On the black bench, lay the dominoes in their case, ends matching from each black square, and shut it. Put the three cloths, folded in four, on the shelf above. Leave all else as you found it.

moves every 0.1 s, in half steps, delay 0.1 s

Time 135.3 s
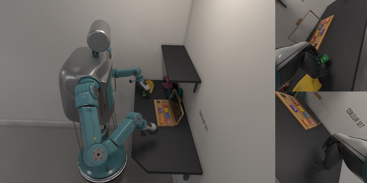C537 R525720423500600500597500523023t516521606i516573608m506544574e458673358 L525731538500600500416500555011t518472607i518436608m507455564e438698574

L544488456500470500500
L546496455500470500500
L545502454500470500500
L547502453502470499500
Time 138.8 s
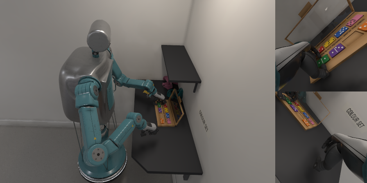C537 R526720423500600500597500523023t516521606i516573608m506544574e458673358 L552735512500600500400500494017t518476607i518432608m507456565e470702552

L500486500m500501507
L499474503t499502500i499497500m500500505
L495474509t500503500i500496500
L491478519i500497500m500500502
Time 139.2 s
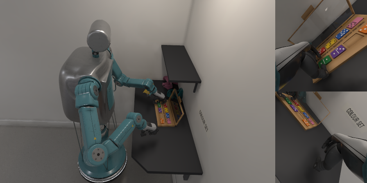C537 R526720423500600500597500523023t516521606i516573608m506544574e458673358 L552732512500600500400500494019t517477607i517429608m507457573e470701552

L483480532
L475478542
L472482550
L472488550
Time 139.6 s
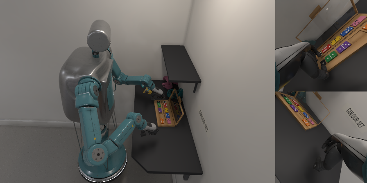C537 R526720423500600500597500523023t516521606i516573608m506544574e458673358 L548727519500600500400500494022t517479607i517427608m507457574e467701558

L473494552500498500500
L472496554
L472498554
L471498552500498500500
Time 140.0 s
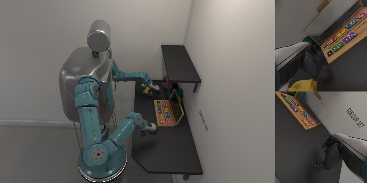C537 R526720423500600500597500523023t516521606i516573608m506544574e458673358 L542726531501600500400501493022t517479607i517427608m507457574e460700567

L471498552
L473498552
L478498543
L485498531501498502500
